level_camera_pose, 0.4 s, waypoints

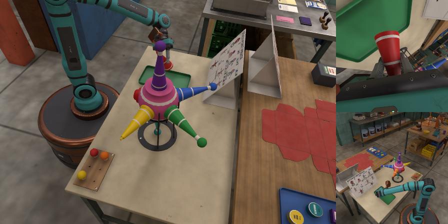R 21 792 1028, 11 67 -73, 86 -44 -27, 41. Base. Camera 928, 4 77 64, 100 -6 0
R505698507511567427586456473041 B500500500

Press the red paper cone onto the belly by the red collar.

R480691474514574435561441447031
